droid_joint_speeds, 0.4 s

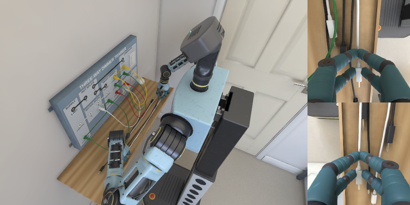R joints 64 83 -107 111 73 -50 31, 325 -374 37, -1 7 -100, 100 4 0, 0, tips 19 -3 132, 19 7 132, -19 12 131, -19 -11 131. L joints 21 50 -60 118 45 -81 58, 327 167 36, -1 -7 -100, -100 1 1, 0, tips 19 3 132, 19 -7 132, -19 -12 130, -19 11 130. Torso joints 797. Base. Camera 2 545 1016, 26 -62 -74, -90 -43 5

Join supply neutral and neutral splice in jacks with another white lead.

[0.18, 0.23, 0.20, 0.34, 0.14, -0.30, -0.29, 1.00, 0.000, 0.000, 0.000, 0.000, 0.000, 0.000, 0.000, 0.000, 0.000, 0.000, 0.000, 0.000, -0.07, 0.18, -0.03, 0.19, -0.04, 0.17, -0.20, 1.00, 0.000, 0.000, 0.000, 0.000, 0.000, 0.000, 0.000, 0.000, 0.000, 0.000, 0.000, 0.000, 0.000, 0.000, 0.000, 0.000]
